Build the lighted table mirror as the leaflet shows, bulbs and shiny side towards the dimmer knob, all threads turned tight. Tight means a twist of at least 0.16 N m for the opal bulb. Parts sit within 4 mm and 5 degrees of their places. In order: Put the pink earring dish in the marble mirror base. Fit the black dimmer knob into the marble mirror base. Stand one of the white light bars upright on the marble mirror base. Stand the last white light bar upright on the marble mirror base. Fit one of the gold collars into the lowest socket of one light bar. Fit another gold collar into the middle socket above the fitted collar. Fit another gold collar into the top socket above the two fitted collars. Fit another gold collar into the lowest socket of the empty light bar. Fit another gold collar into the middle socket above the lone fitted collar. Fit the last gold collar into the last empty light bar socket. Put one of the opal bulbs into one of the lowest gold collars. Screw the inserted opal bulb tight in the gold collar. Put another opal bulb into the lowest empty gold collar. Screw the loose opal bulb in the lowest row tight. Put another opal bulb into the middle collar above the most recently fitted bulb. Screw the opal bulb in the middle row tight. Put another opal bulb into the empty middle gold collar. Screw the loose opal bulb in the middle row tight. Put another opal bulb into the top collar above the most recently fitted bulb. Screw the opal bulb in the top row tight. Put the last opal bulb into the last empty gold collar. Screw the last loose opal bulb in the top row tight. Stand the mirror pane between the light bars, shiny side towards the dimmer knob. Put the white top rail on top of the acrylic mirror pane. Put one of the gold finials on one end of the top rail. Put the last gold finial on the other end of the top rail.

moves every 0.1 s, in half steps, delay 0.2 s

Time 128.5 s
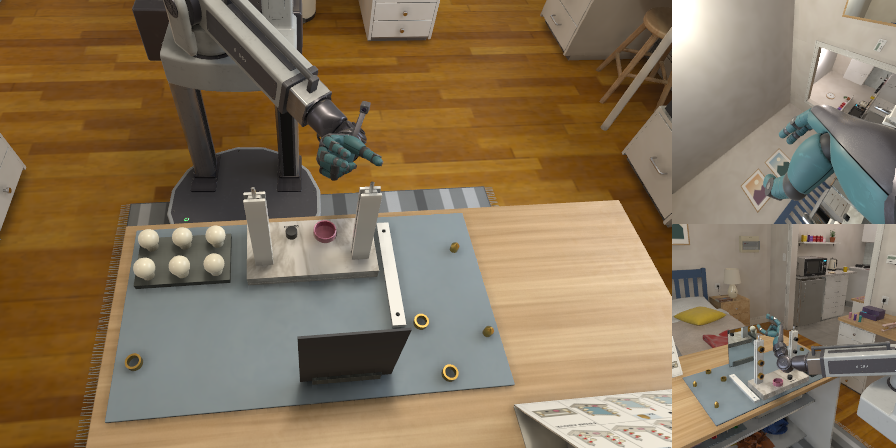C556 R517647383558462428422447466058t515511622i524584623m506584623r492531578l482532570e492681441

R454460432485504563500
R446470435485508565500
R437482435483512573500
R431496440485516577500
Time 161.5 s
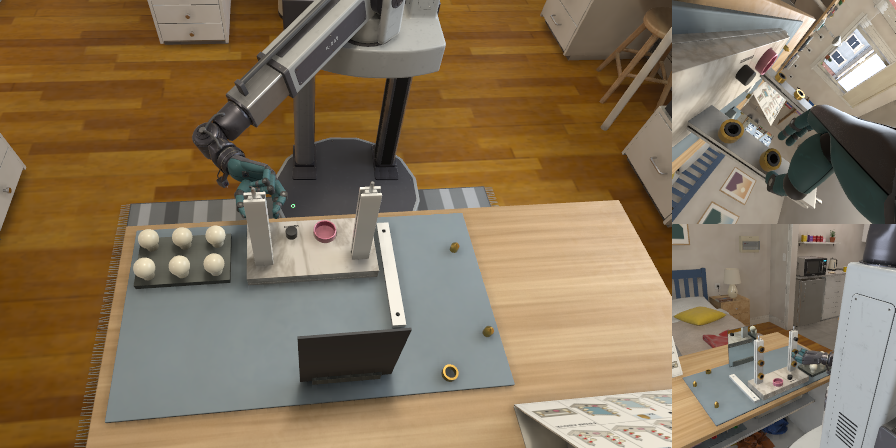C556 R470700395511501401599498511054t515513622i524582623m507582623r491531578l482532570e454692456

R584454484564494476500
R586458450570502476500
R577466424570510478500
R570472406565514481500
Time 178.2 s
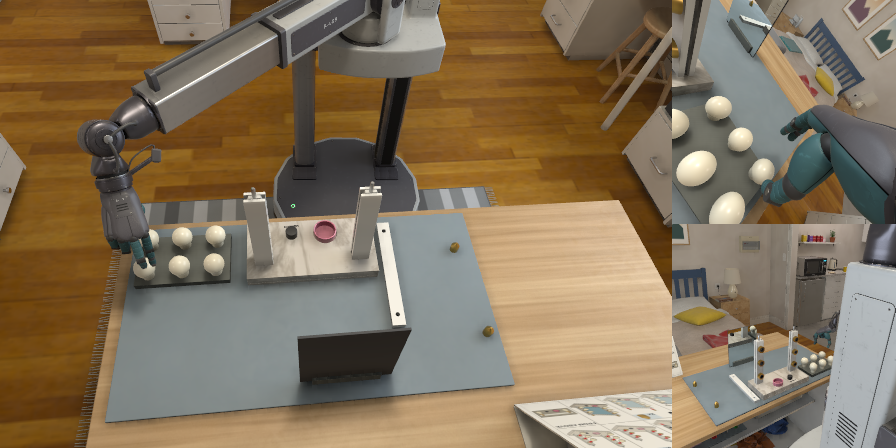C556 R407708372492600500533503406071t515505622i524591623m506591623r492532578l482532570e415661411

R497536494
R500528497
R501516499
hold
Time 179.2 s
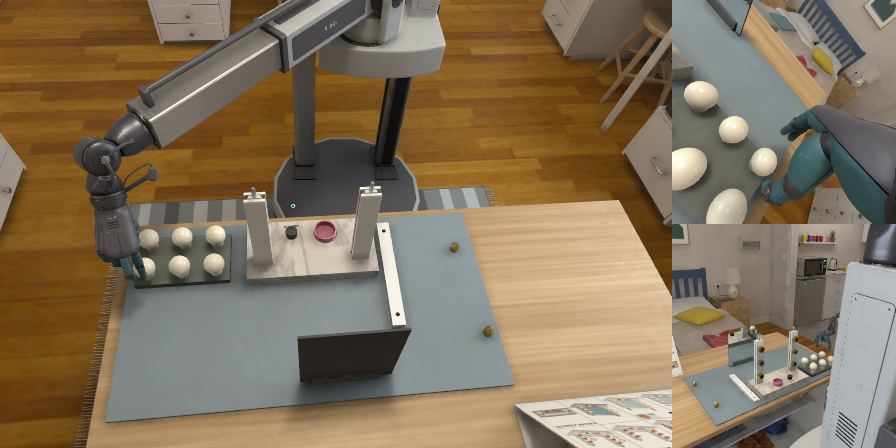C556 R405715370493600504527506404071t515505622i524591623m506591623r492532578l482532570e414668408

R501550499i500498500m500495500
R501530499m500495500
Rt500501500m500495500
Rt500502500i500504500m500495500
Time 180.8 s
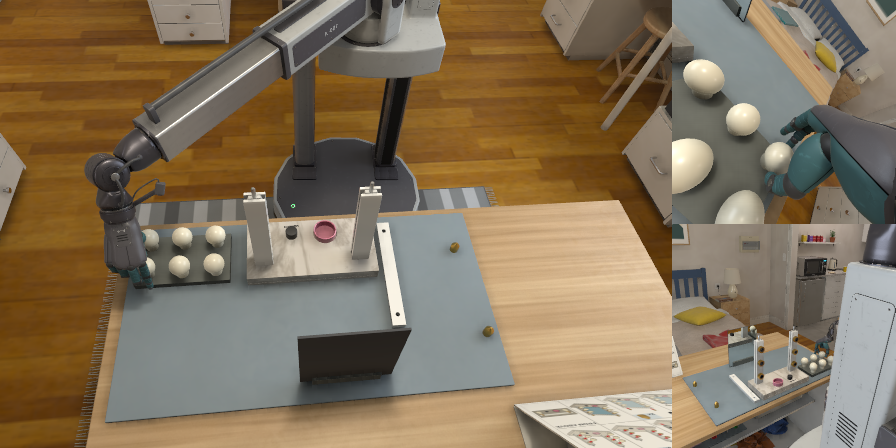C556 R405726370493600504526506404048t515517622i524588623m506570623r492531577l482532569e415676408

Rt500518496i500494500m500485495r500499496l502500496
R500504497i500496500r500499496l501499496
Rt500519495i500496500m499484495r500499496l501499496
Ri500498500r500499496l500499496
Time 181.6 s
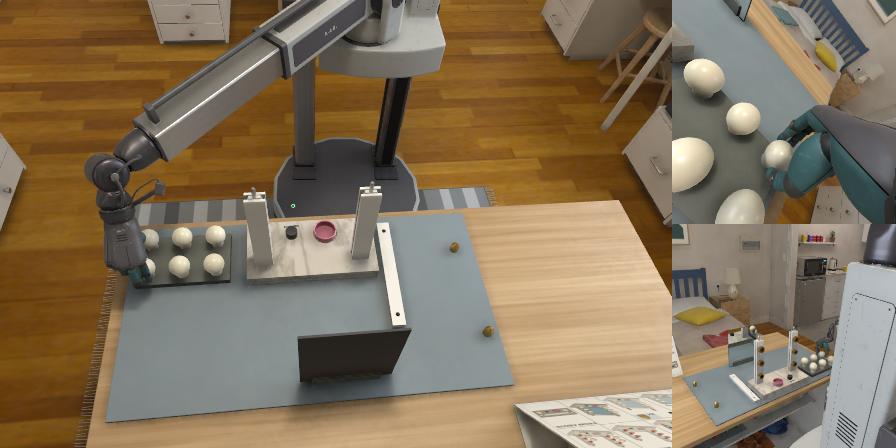C556 R405726371492600505526507404038t516520621i523575624m505571623r492529568l484530559e414676408

R504456496497498500500
R522438491487490505500t499518495r500500497l500501499
R546430486478482512500t499524494i500494498m500477493
R570442481467476518500
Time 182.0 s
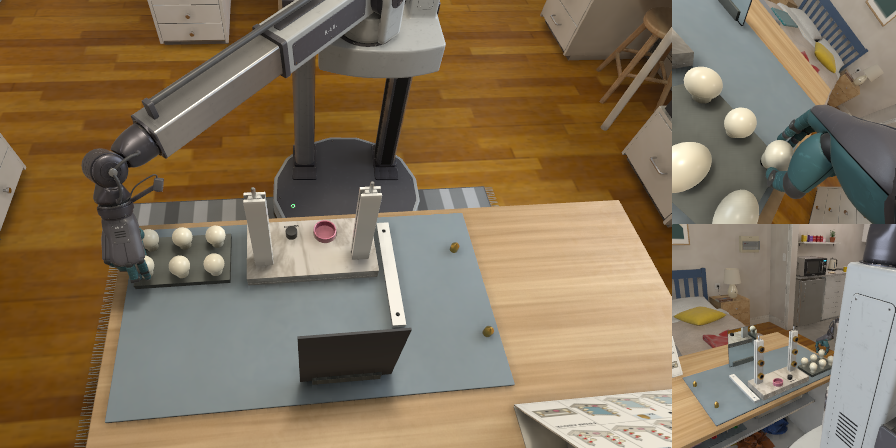C556 R406719370492600503528505404038t517520621i523575624m505571623r492528566l483531558e416669409

R584458481460472522500
R590468484457472525500t499526493i500497500r499501498
R593472486460474525500
R590480492464478524500
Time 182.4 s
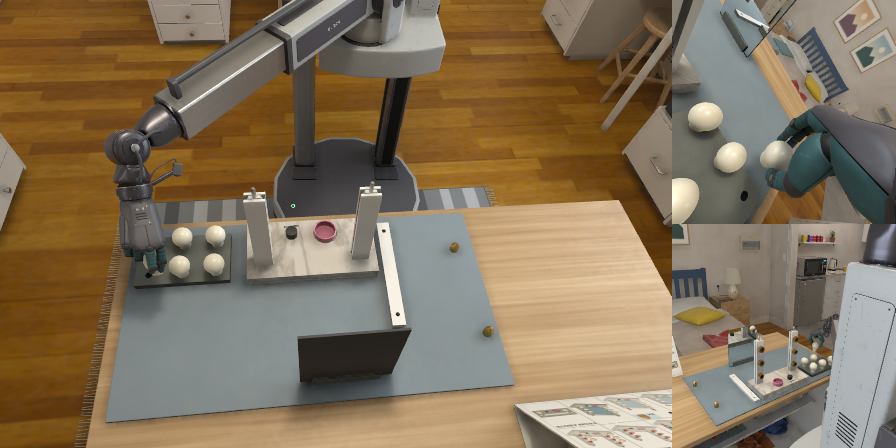C556 R421707366480595475546486412036t516519622i523572622m506569624r492528564l483531556e434666417

R588486495468480522500
R566492497476484516500
R547498497485490510500
R524502498
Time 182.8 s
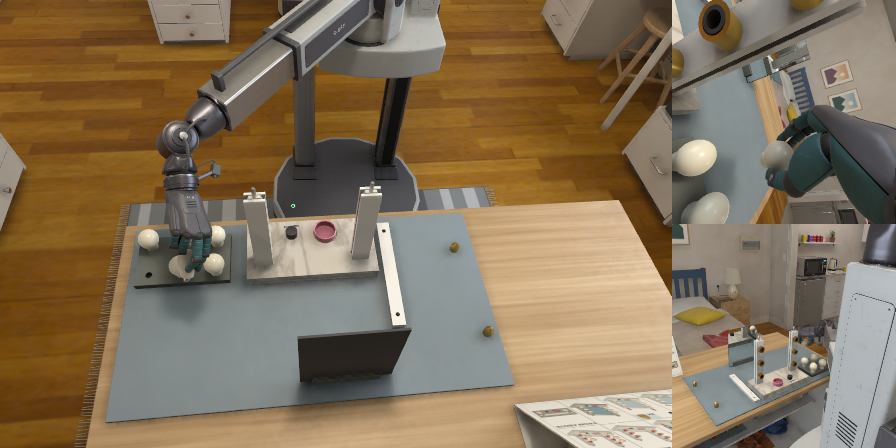C556 R440701363470580448563475426036t516520622i523572623m506570625r492529564l483532556e450669425

R507504498499498501500t498526492m499477491r500500499
R500504497
hold
hold
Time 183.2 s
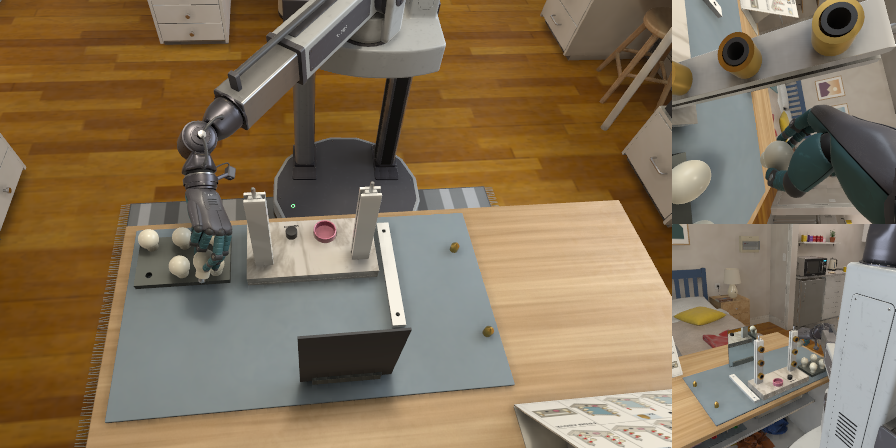C556 R444701363469576443566474429036t516520622i523572623m505570625r492529564l483532556e453670426

B498497500
B494491500
B489485500
B485479500
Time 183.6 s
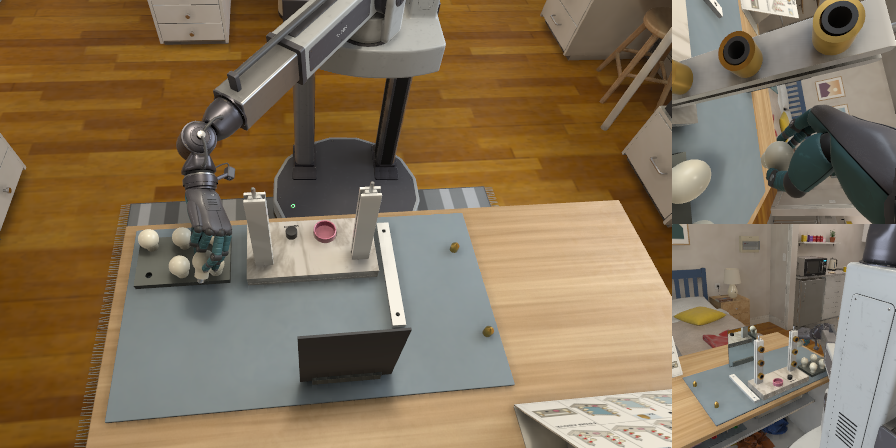C556 R444701364469576443566474429036t515520622i523572623m504570625r492529564l483532556e451670427

B482473500
B479468500
B475464500
B472460500
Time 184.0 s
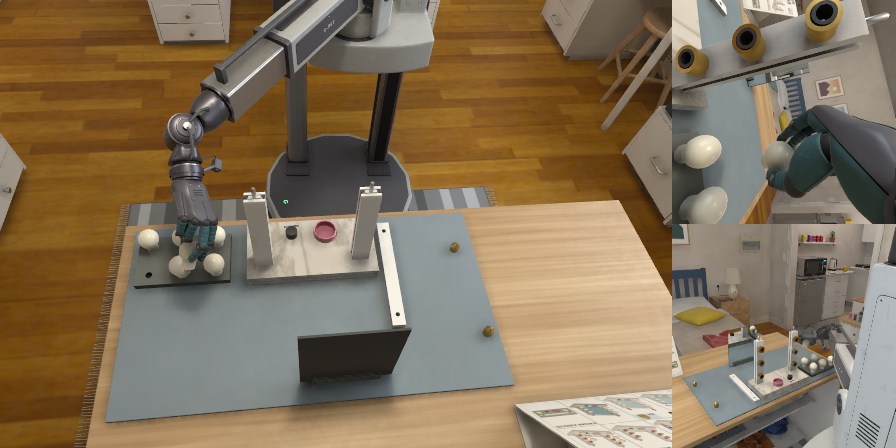C556 R433701370469576443566474429036t515520622i523572623m504570625r492529564l483532556e440670434

B470457501
Rm501476490 B469454501
B468453500
B467452500
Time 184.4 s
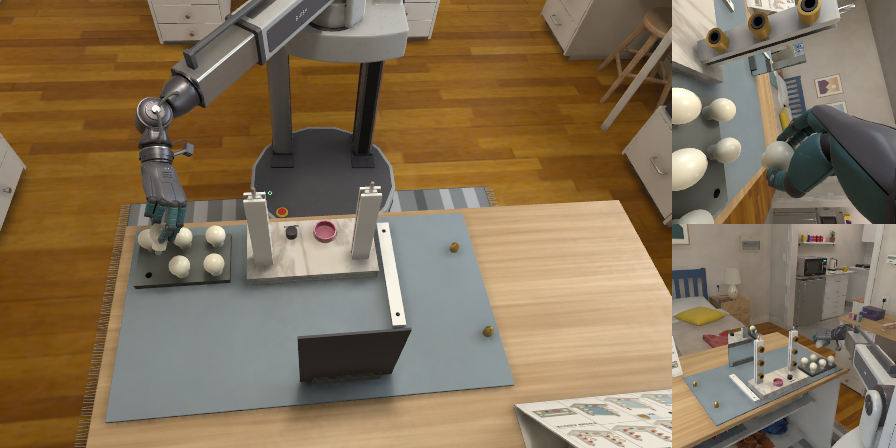C556 R415701382469576443566474429036t515520622i523572623m504570625r492529564l483532556e421670446

Rm500478491 B467452500
B467452500
B469454501
B471457501
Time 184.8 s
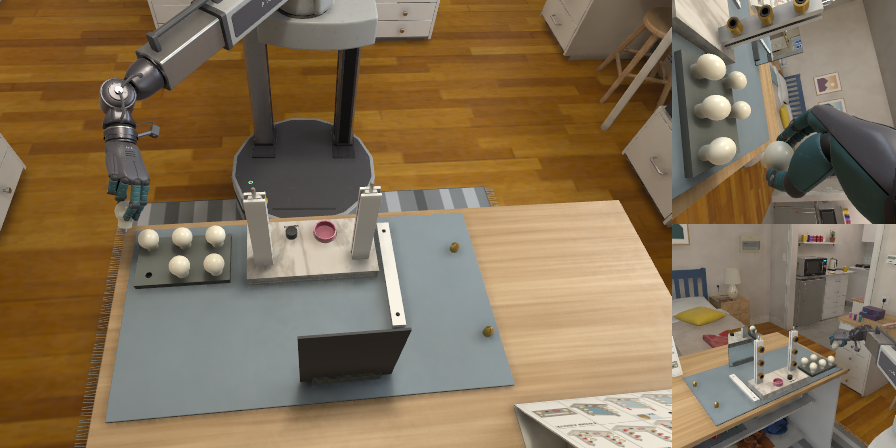C556 R394701395469576443566474429037t515519622i524572623m507570625r492529564l483532556e399670460

B473461500
B476465500
B479470500
B483475500
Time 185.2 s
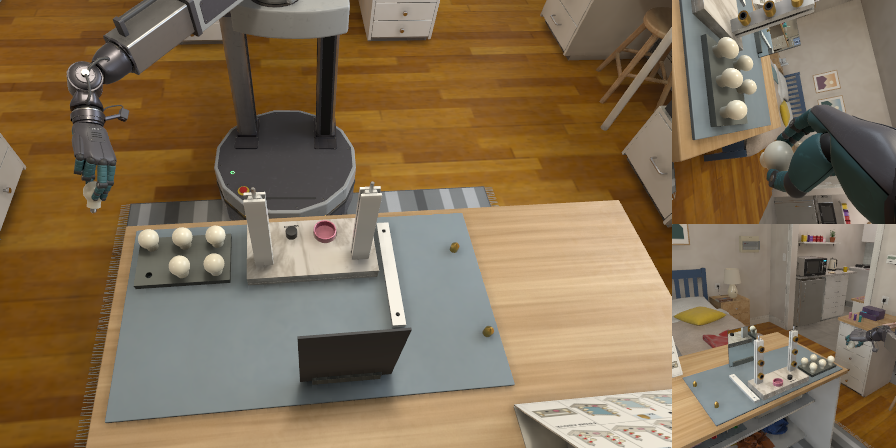C556 R375701407470576443566474430037t514519622i524572623m508570625r492529564l483532556e382670470

Rt501526492i499498499 B487481500
B491487500
B495493500
hold
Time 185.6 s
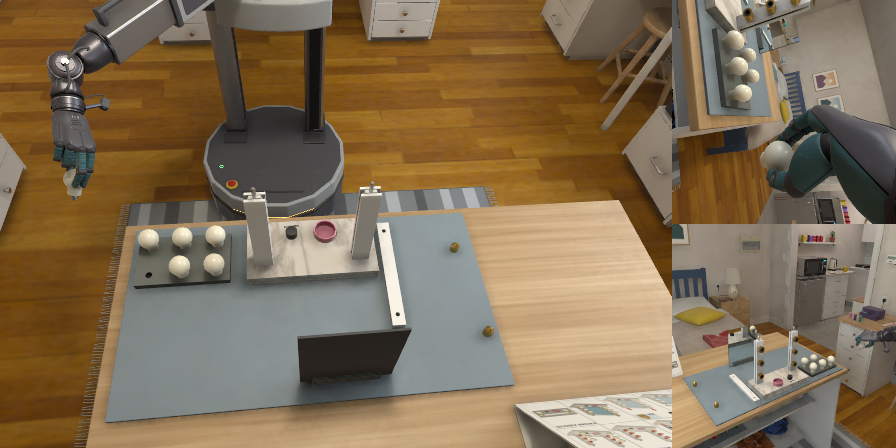C556 R365701413470576443566474430037t514519622i523572622m508570625r492529564l483532556e373670476

hold
Rt502526492i499499500m497477490
hold
hold
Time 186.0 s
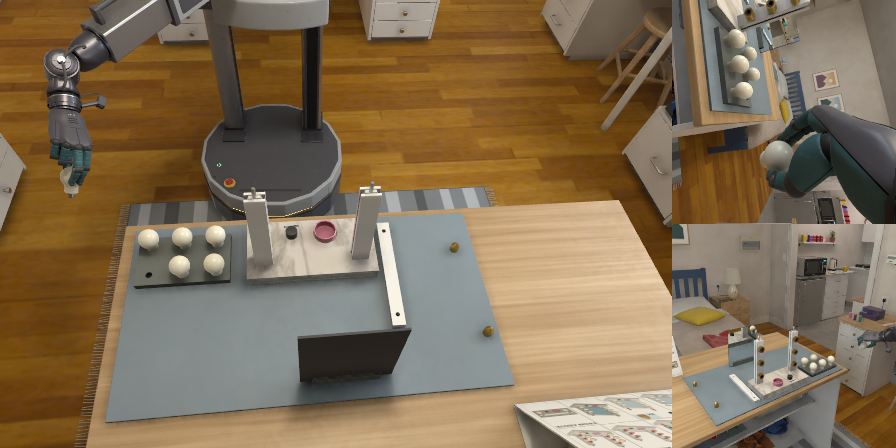C556 R364701414470576443566474430037t515519622i523572622m508570625r492529564l483532556e372670476

Ri500498500m498476489
hold
hold
R521506498497496503500
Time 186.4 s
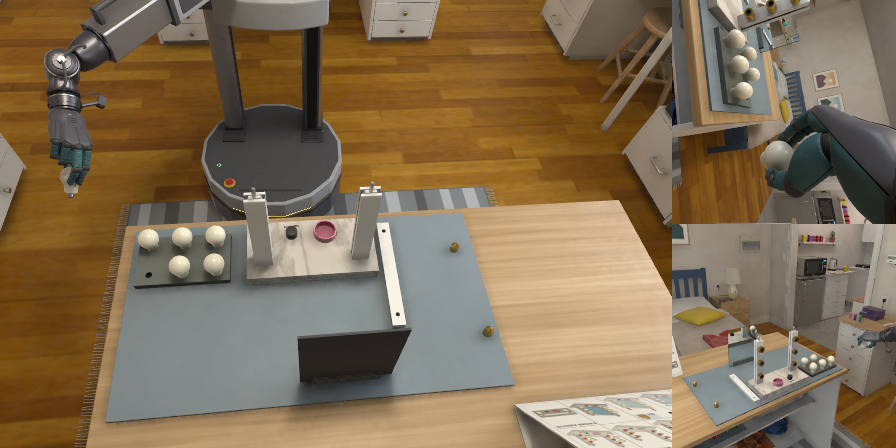C556 R364701414470576443566474430036t517519622i522573622m504569624r492529564l483532556e372670477

R545508499493492507500t498526492
R571512498489486512500
R590516498483482515500t497526492m503477490
R606516499482480516500
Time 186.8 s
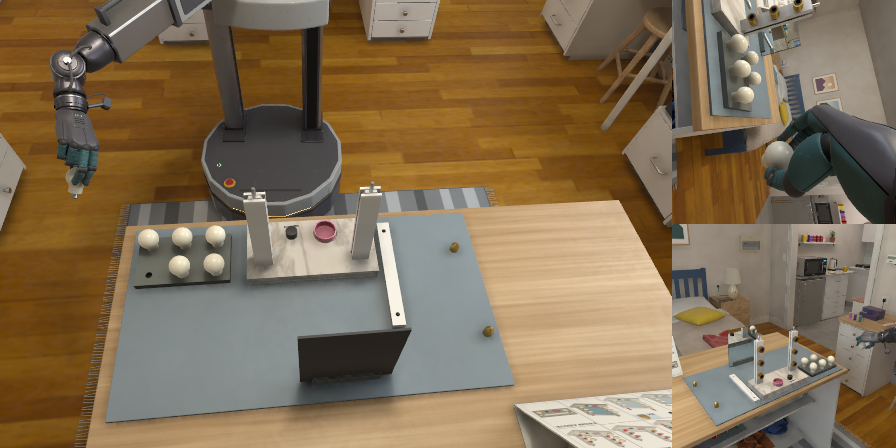C556 R370702414469573439570474433036t518519622i523573622m503568624r492529564l483532556e379672478

R613516500481480517500t496526492m501478491
R617518501481480517500
R617518501482482516500
R617518501482482516500
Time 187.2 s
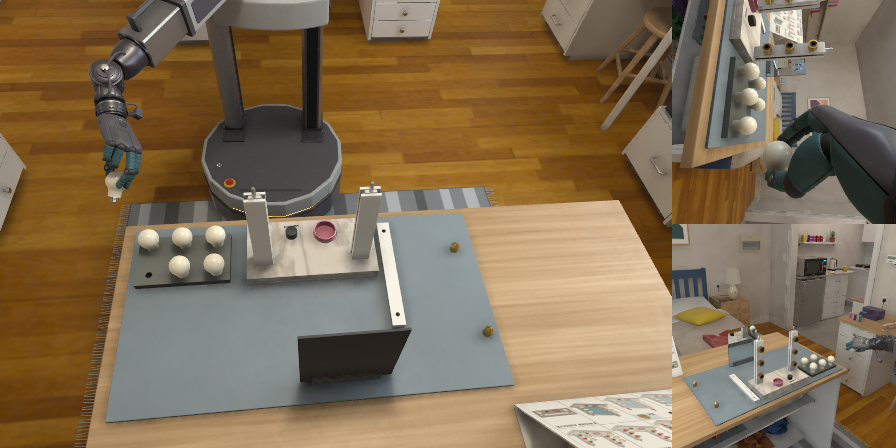C556 R394704413470560425582476448037t515519622i523572622m507569624r492529564l483532556e398679482

R617520501481482515500
R616520503481482515500
R616518503482484516500
R616518503482484516500
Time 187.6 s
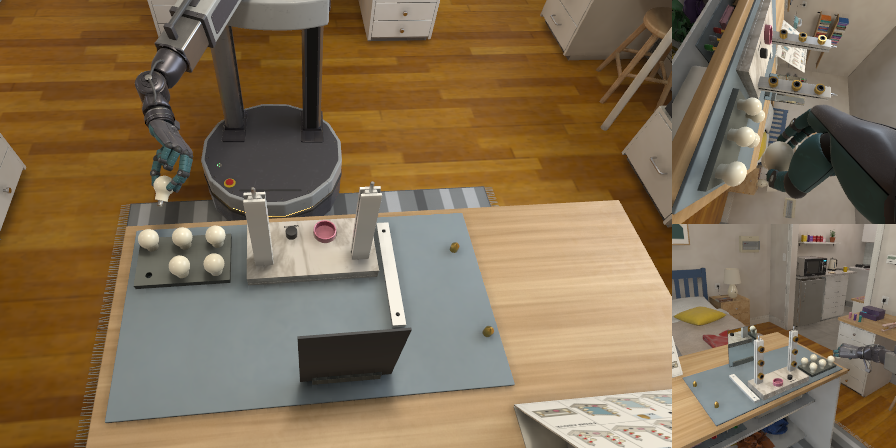C556 R420707414474545414590480462037t514519622i523572622m505569624r492529564l483532556e416686485

R615518501483484515500
R613518503485486516500
R615520504485486516500
R615520507483484515500
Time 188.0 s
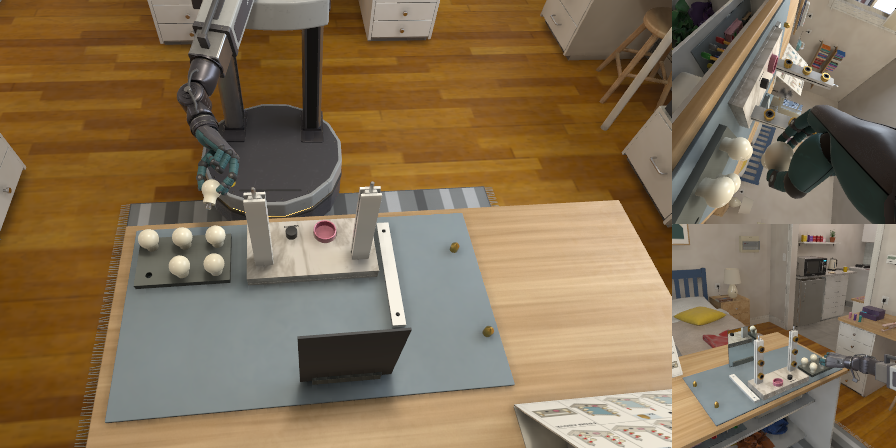C556 R446710415479530407596487475037t514519622i523572622m505569624r492529564l483532556e435691487

R615520507485484513500
R615520507485486513500
R613522508483488512500
R615520510483488512500
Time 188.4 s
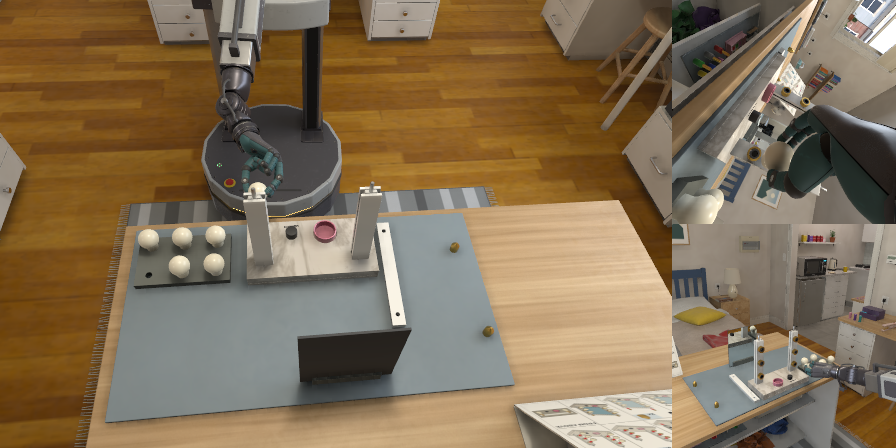C556 R472713416486517402599496485037t514519622i523572622m505569624r492529564l483532556e452697488

R615520510485488513500
R613520508485488516500
R613522508485490516500
R605520506485492516500
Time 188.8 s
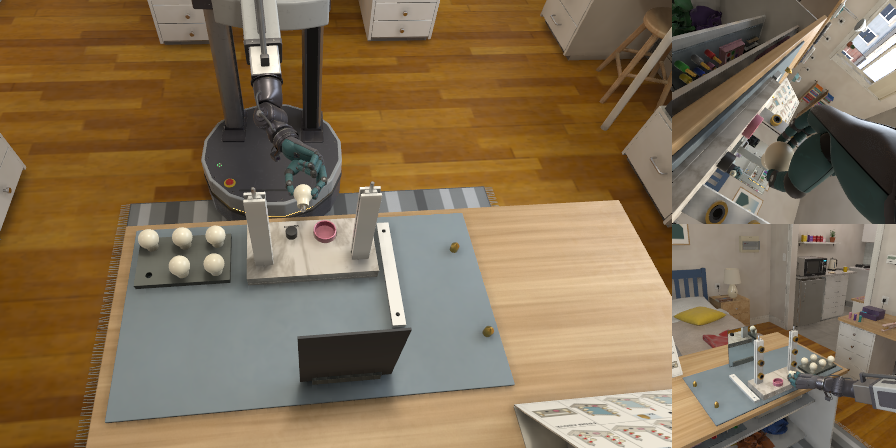C556 R498716419493504400600505493037t514519622i523572622m505569624r492529564l483532556e471704489

R591518500488492516500
R560514486493494510500
R532508472497496506500
R512504470
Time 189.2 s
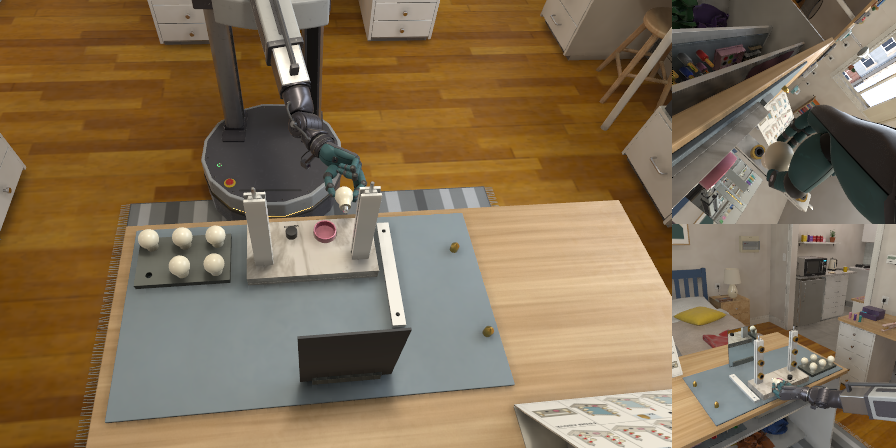C556 R520720420499493400599516498037t514519622i523572622m505569624r492529564l483532556e486708487

R502502474
R498502484
hold
hold
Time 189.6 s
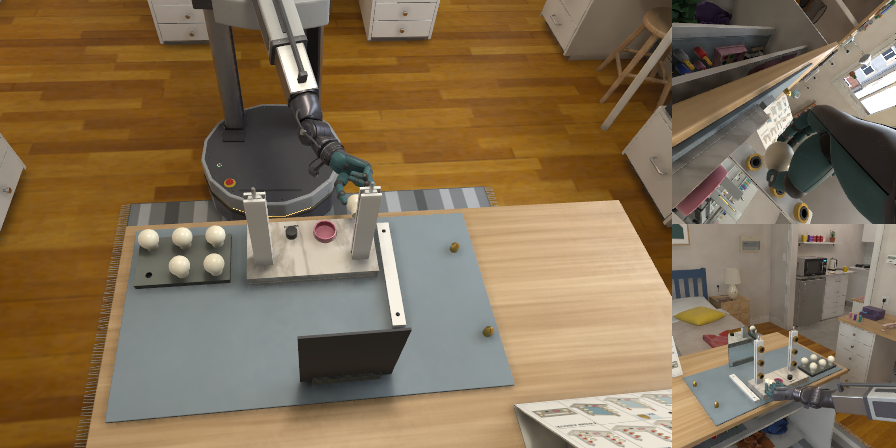C556 R523720414500493400598518499037t514519622i523572622m505569624r492529564l483532556e487709482

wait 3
R497504497t500527492i500499500m500476490
hold
R497502497
hold
hold
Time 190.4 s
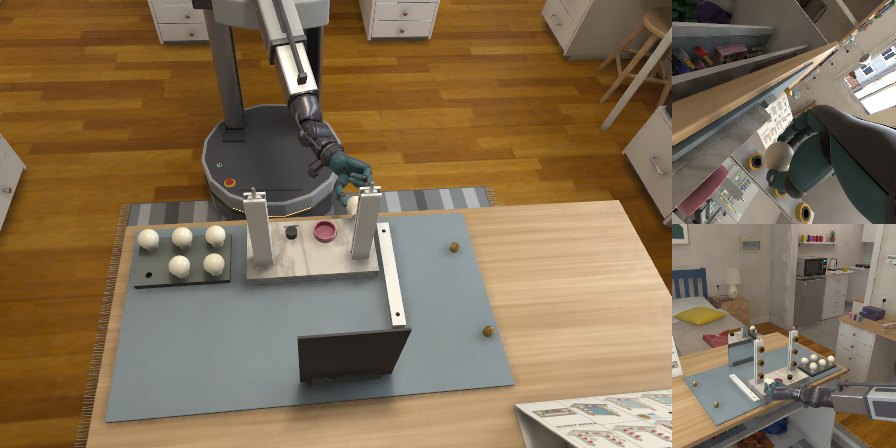C556 R522720414500493400598517499036t515519622i523572623m504569624r492529564l483532556e487709482

R498504484501498499500
R498504470501494499500
R499504466500494500500
R499504472500496500500
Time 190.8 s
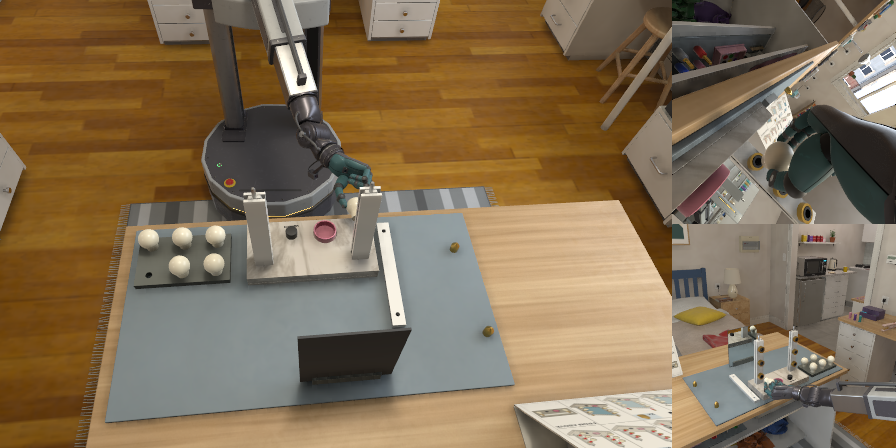C556 R522720411502493400599517501036t515519622i523572623m504569624r492529564l483532556e487709479

R499504477
R499502480
R500498486506500500500
R498494490510500501500
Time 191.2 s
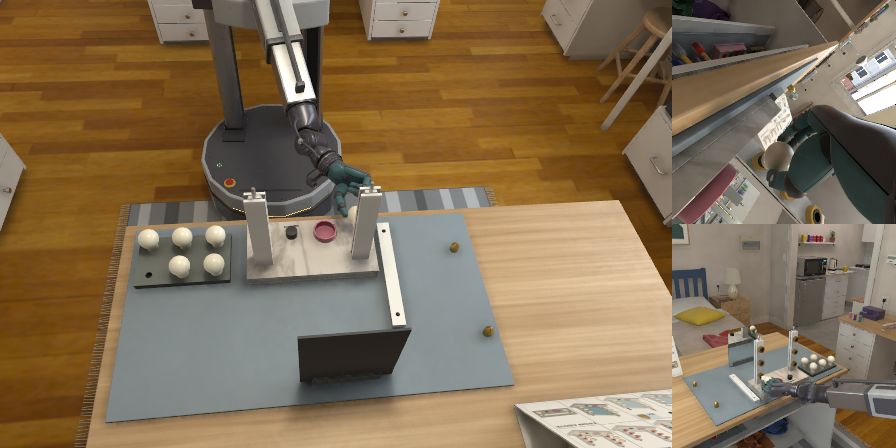C556 R523720406504493400599517503036t515519622i523572623m504569624r492529564l483532556e486710474

R500496494
R500500494
hold
hold
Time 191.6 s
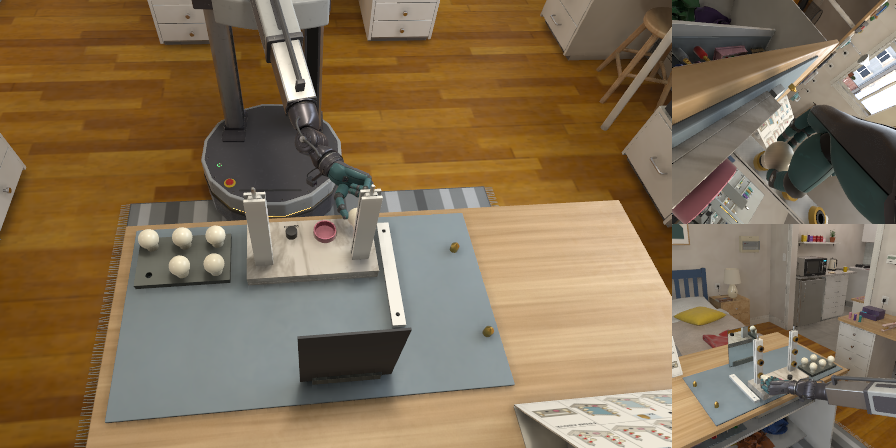C556 R523719405503497400598518503037t515519622i523572623m504569624r492529564l483532556e487707473

R498500496502498480500
R497500494503498456500
R498500496507500432500
R498500496508502414500t499526493m501477491
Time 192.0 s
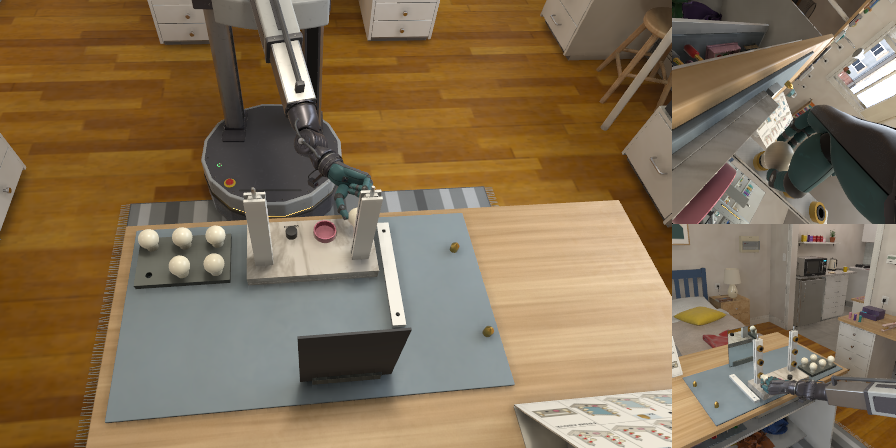C556 R523719405504498400600502504037t515520622i523573623m504570624r492529564l483532556e486710472

R498500496507502402500m501476490
R497500497507504397500
R497502497509504395500
R496502499509504395500t502526493m498477491
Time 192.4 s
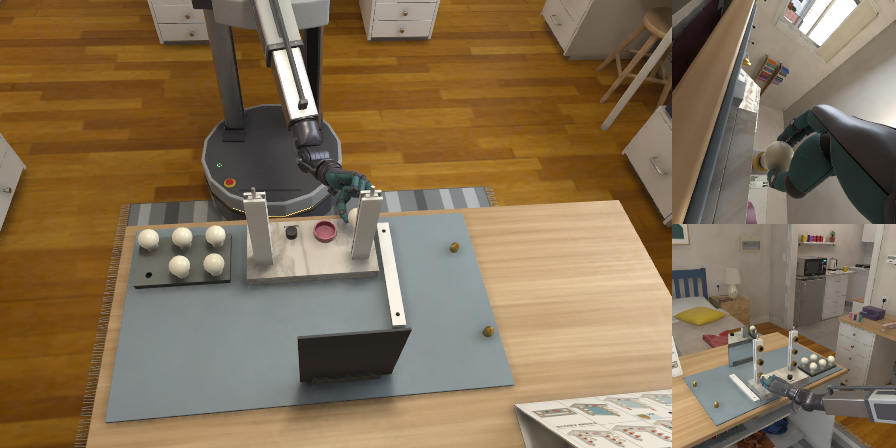C556 R523719405502504400578437499037t513519622i523573623m507570625r492529564l483532556e490724472

R496504499507504394500
R496504499507504394500t504527492m498475489
R496504499507504397500
R496504499507504397500
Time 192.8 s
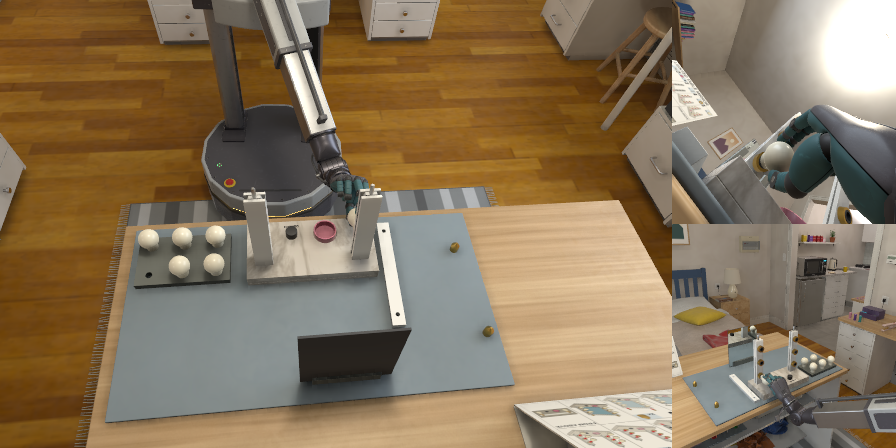C556 R523719405505508400510401492037t513519622i523572623m507570625r492529564l483532556e504733473

R496504499509504395500
R496504499509502395500
R496504499510502394500
R496504499511502395500
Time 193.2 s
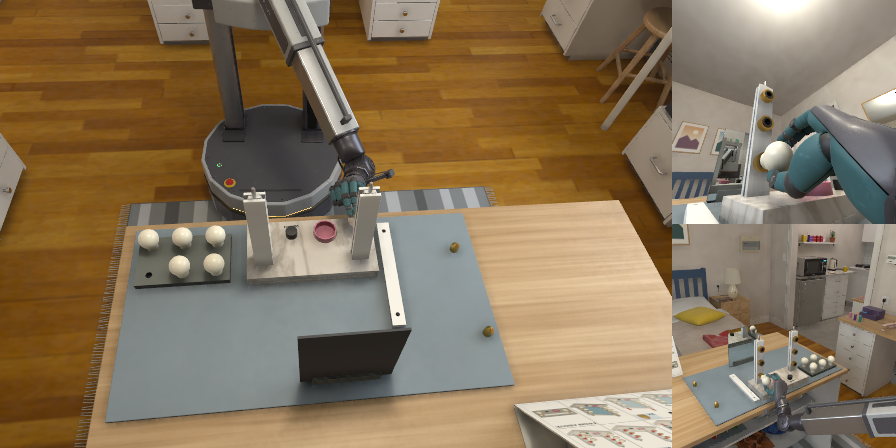C556 R522719405511509401438423486037t514519622i523572623m507570625r492529564l483532556e519731474

R496504499511502395500
R496504499511502398500
R497504497512502401500t504527493m498476490
R499504499512500406500
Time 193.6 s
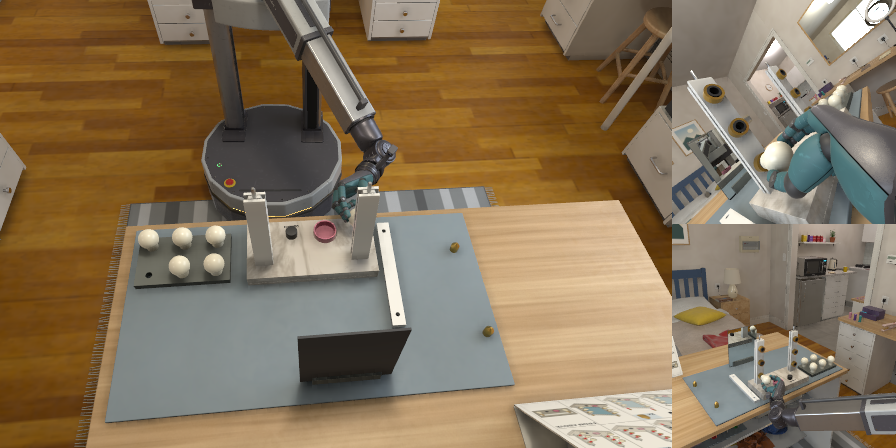C556 R522719405517506402402491482037t514519622i523572623m507570625r492529564l483532556e527717475

R499504499509500426500
R499504499506500448500
R499504499504500473500
R496502499503500491500
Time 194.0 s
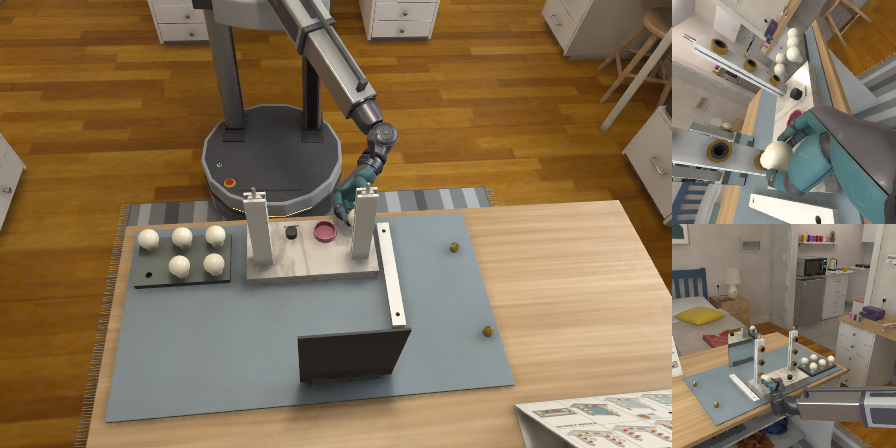C556 R522720405520501402413547483037t516520623i523573623m506570625r492529564l483532556e525705475

hold
hold
R499502499
Rt501520495m500481493
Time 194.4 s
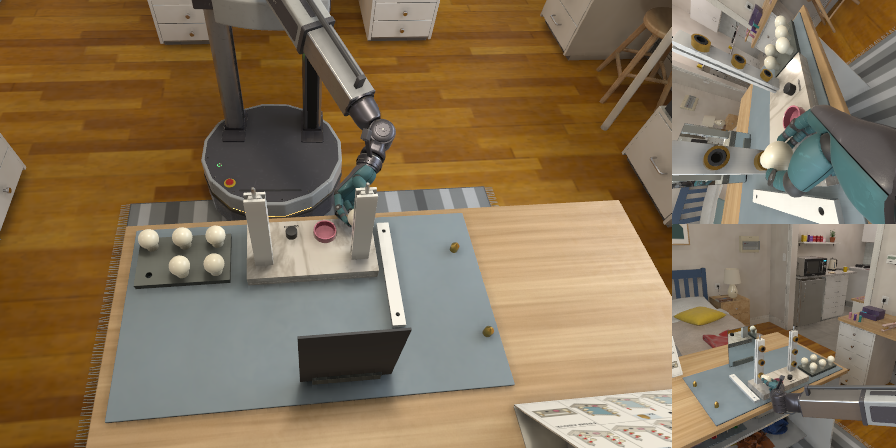C556 R522720405520501402415550483037t516520623i523573623m506570625r492529564l483532556e524704475

Rt500507499i500499500m500494498r500500499
Rt500499500i500501500m500501500r500500499
Rr499500500
R497504500500502503500i500501500r499500500
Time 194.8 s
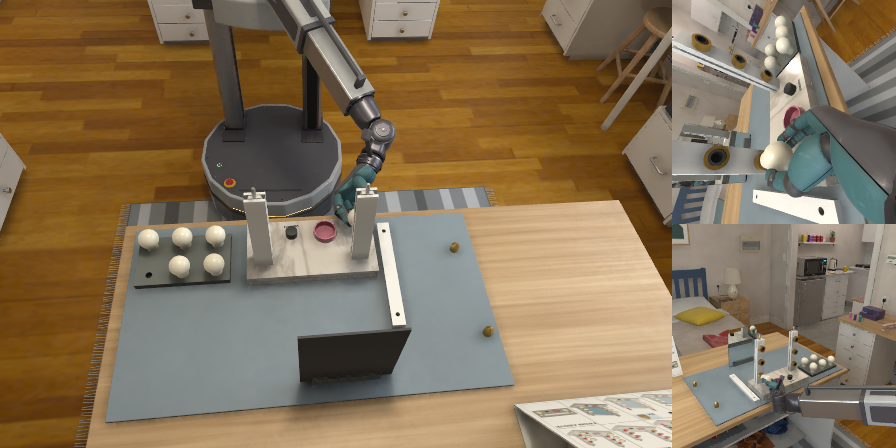C556 R522720405520501402415550483039t516518623i523573623m506571625r492529564l483532556e524704475

R497504500498502520500t501500500i500502500m500500499r500500499
R497504503495502543500t501498499i500504500m500503499r500500501l500500501
R497502509493502565500t500495499i500507500m500507498r500500503l500499504
R498500514491500585500t499495499i500507500m500510498r500501507l500500508
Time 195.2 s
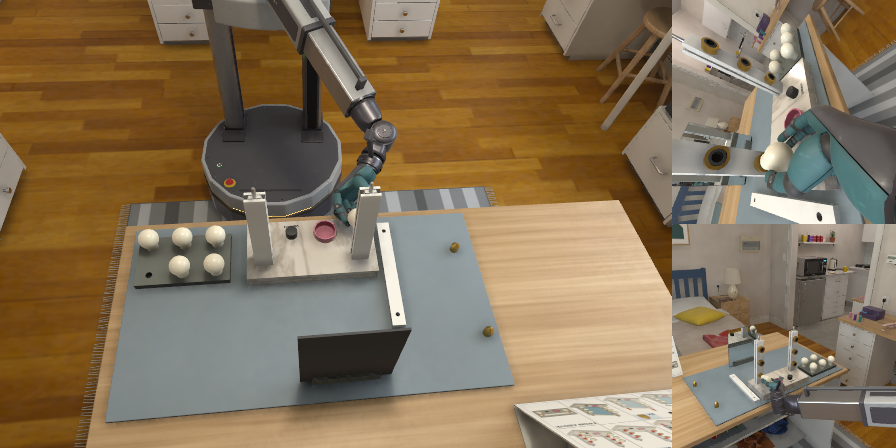C556 R522720406518502402408536484043t516516623i523576623m506573624r492529564l482532556e526708475

R500500514490500598500t499498500i501504500m500506499r500501505l500500506
R500502511489500602500t499501500r499503506l500501508
R500502506487500604500t499502500i501499500m500499500r499502505l500501505
R501500501487500604500t500502500i500498500r500501503l500501502
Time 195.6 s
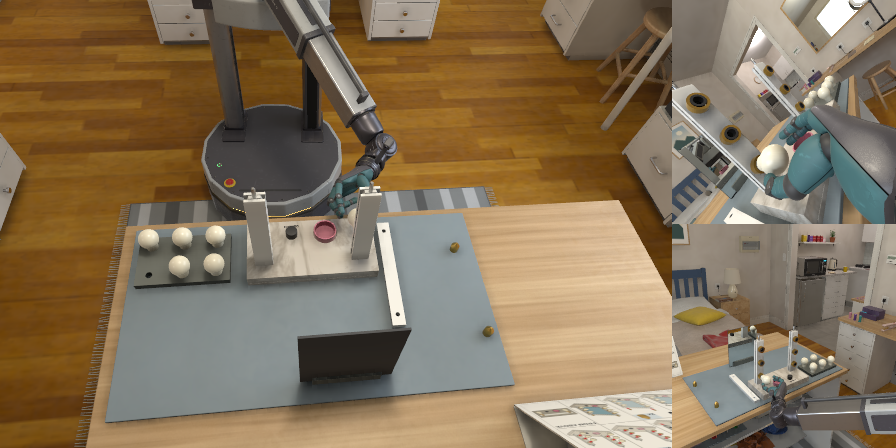C556 R521719409515507401407467484053t515513622i524582623m506581623r492530571l482531564e525722478

R504502498490500604500t500501500r500500502l500501502
R503504497490500604500r500500502l500501502
R501504499489498605500
R501504499489498605500r500500502l500500502
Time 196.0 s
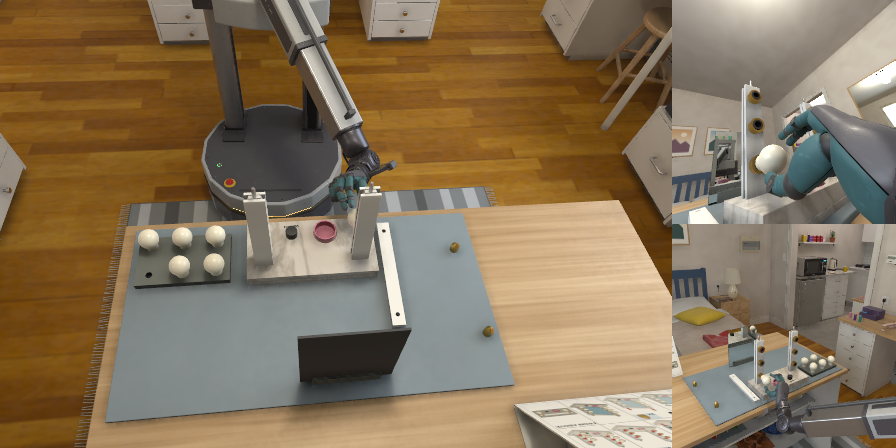C556 R522719409508508401457410489051t515515622i524580623m506581623r491531576l482532567e515733477

R501506499489498605500
R501506499490498604500l501500502
R500506500490498604500
R500506497490500604500
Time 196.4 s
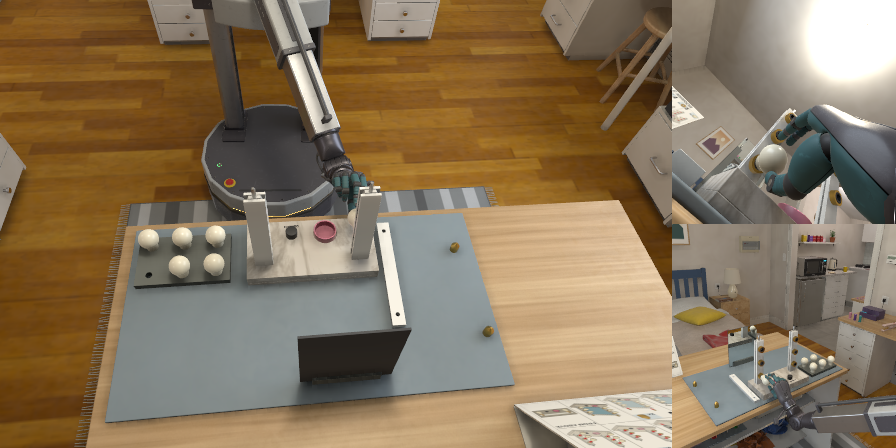C556 R523719409503504400534406497050t515515622i524580623m506581623r491531578l482532569e499733476

R498508493490500604500l500500501
R500508489491498605500
R500508483493498601500
R497506480493500595500
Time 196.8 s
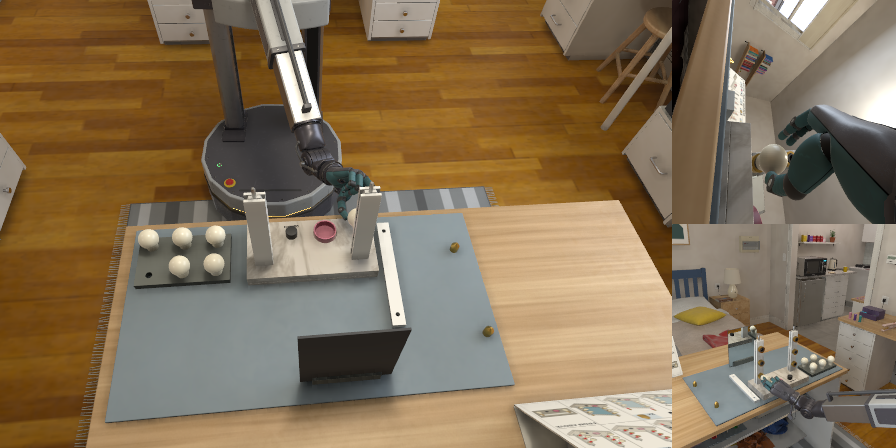C556 R523720408502497400590457503050t515515622i524580623m506580623r491531578l482532570e488722475

R497504483493500577500
R495504487496500554500
R497502492499500527500
R498502496500500508500
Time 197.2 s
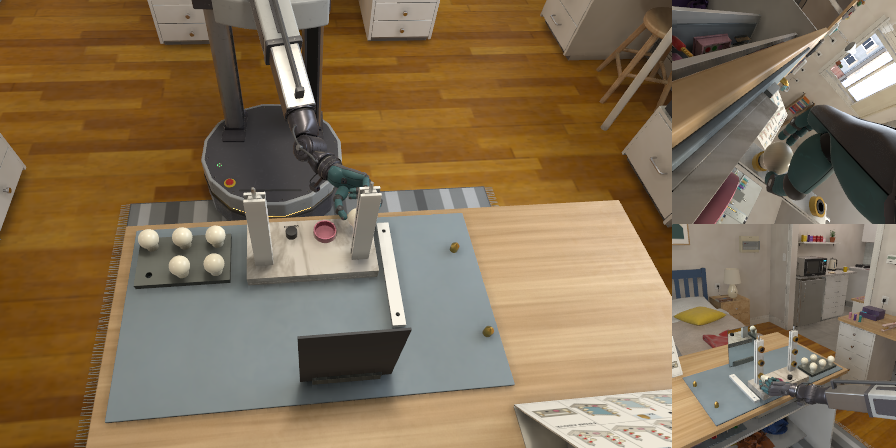C556 R523720405504493400599514503050t515515622i524580623m506580623r491531578l482532570e486710472

hold
R499502499501500499500
hold
hold
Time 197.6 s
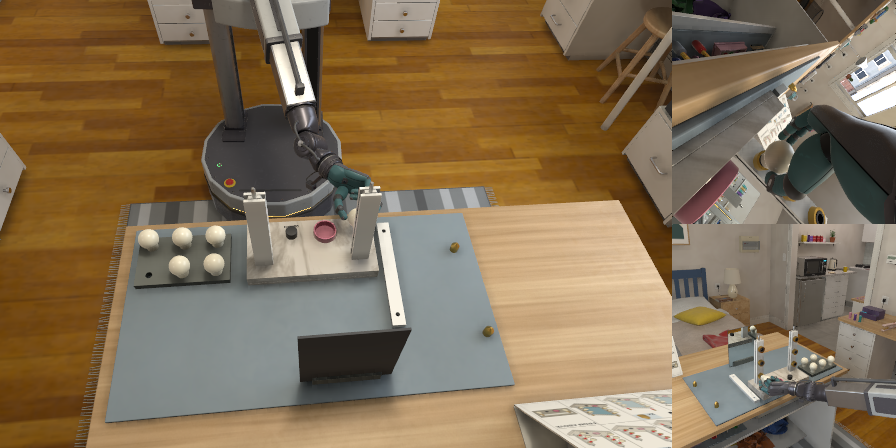C556 R523720405505493400598517503050t515515622i524580623m506580623r491531578l482532570e486709472

R499504499t500501500i500497500m500499500
Rt500504500i500494500m500495500
R500504497503498500500
Ri500495500m500495500
R499504499500500500500t500498500i500496500m500495500
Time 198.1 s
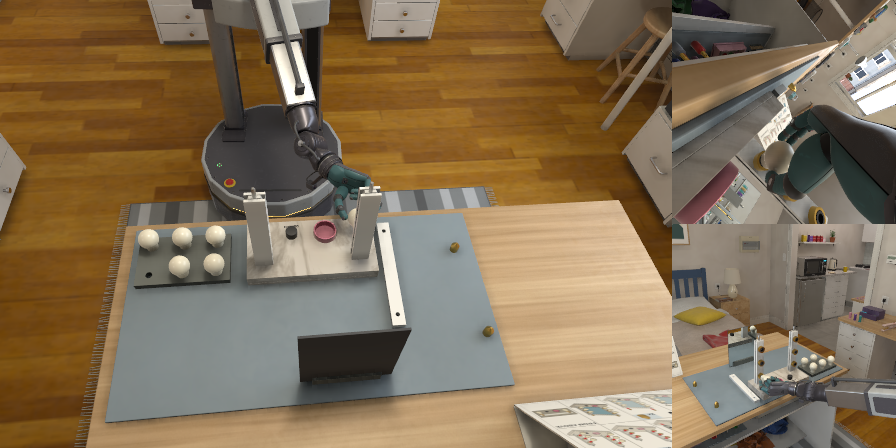C556 R523720405505494400598517504044t515517622i524575623m506577623r491531578l482532570e486709472

Ri500496500m501495500
Ri500501500m501495500
Rt500501500i500501500m501500500
R497502497t501510499i500497500m500497499r500500498l501500499
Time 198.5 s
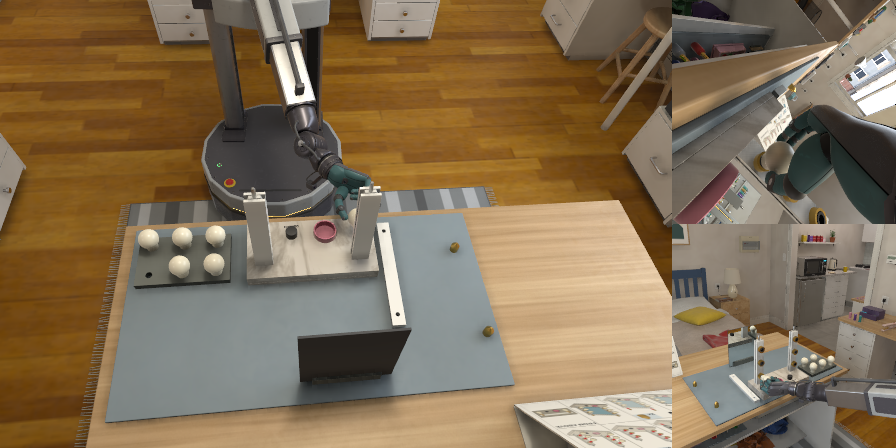C556 R523720405505494400598517504042t515515622i524572623m507572623r491531578l482532570e486709472

R497502497501500496500t501519496i499491499m499492497r500499496l501499496
R500502497502500480500t502524494i499489498m499489496l502499496
R500502497505500460500t502522494m499489496r500499496l502499496
R500500497507500435500t502523494i499488498m500487496r500499496l502500496
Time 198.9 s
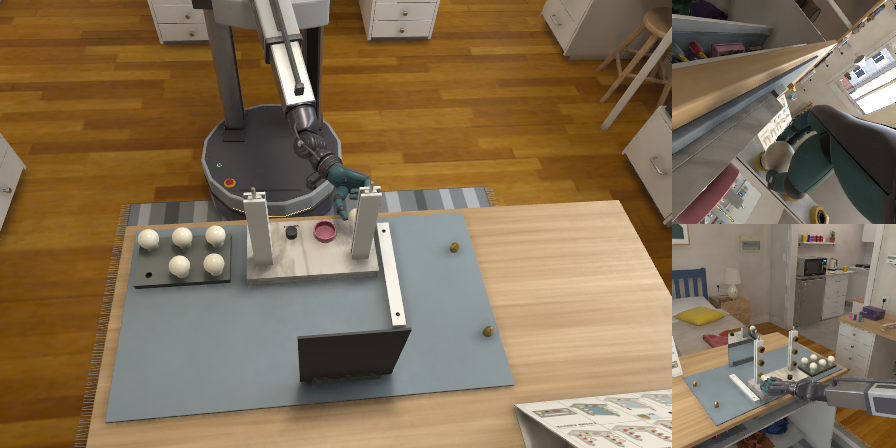C556 R523720405505495400599511504037t515519622i524570623m506571622r492531576l483531567e486710472

R499500499508500414500r500499496l501499496
R499498499510500402500r500499496l501499496
R499500499510500396500r500499496l500499496
R497500497510502396500
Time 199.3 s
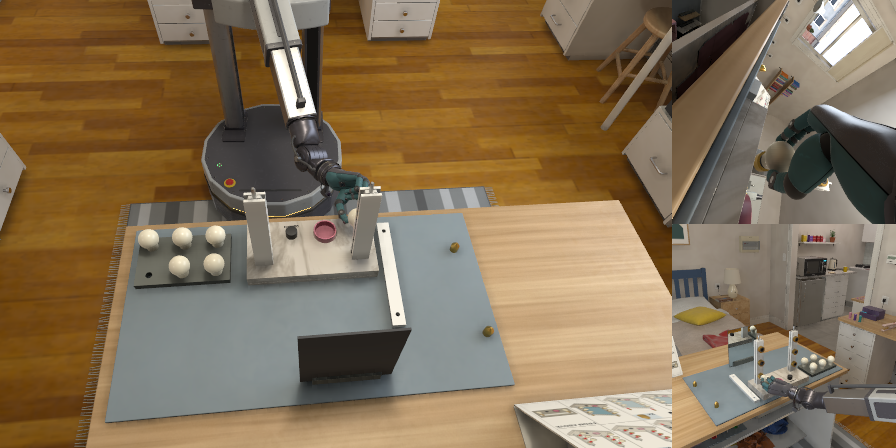C556 R523720405503500400588453503037t514518622i524569623m507570622r492529572l484530562e488722471

R497500497509502398500t503524494r500499496
R496502499509502395500t504524494r500499496l500501498
R496502499509502395500
R497502497510500396500r500500496
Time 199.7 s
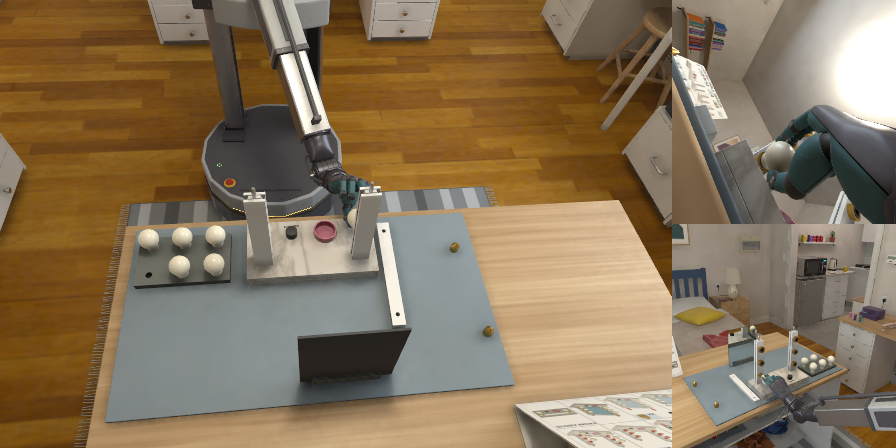C556 R523719404504505400529404496037t514518622i524569623m507571623r492528568l483530558e500733472

R497502497510500396500
R497504497510502396500
R497504497511502395500
R497504497511502395500
